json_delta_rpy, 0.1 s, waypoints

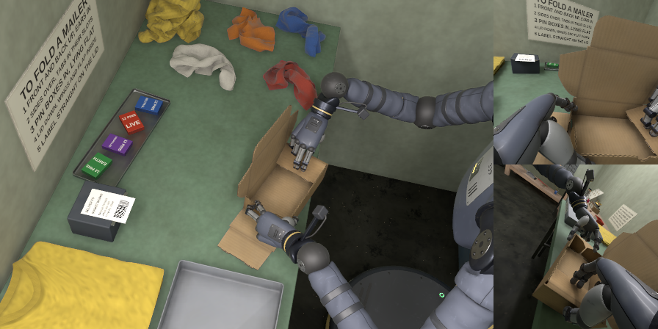R 505 -89 57, 3 15 -99, 16 98 15, 39, tips 14 19 125, 24 73 125, 6 74 125, -9 41 65, -21 39 58. L 526 104 54, 16 -73 -66, -99 -10 -12, 95, tips 16 9 123, 23 -96 127, 6 -105 125, -10 -40 66, -21 -39 60. Base. Camera 397 848 1246, 17 -58 -80, -92 -38 7

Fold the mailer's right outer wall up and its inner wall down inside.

{"right": {"position": {"x": -1.6, "y": 1.4, "z": -6.9}, "rotation": {"roll": -4.3, "pitch": 1.3, "yaw": 0.0}, "grip": 0.24, "thumb": {"thumb_x": 1.4, "thumb_y": 5.3, "thumb_z": -0.9}, "index": {"index_x": 0.0, "index_y": -0.9, "index_z": 0.0}, "middle": {"middle_x": 0.1, "middle_y": -1.4, "middle_z": 0.4}, "ring": {"ring_x": -0.1, "ring_y": 0.1, "ring_z": -0.7}, "little": {"little_x": -0.5, "little_y": 0.0, "little_z": -0.8}}, "left": {"position": {"x": -2.9, "y": -2.3, "z": -10.8}, "rotation": {"roll": 0.7, "pitch": 2.5, "yaw": -0.7}, "grip": 0.83, "thumb": {"thumb_x": 1.7, "thumb_y": -2.5, "thumb_z": -0.2}, "index": {"index_x": -14.7, "index_y": 8.2, "index_z": -1.1}, "middle": {"middle_x": 5.3, "middle_y": 16.2, "middle_z": 1.1}, "little": {"little_x": 0.2, "little_y": 0.1, "little_z": 0.0}}}
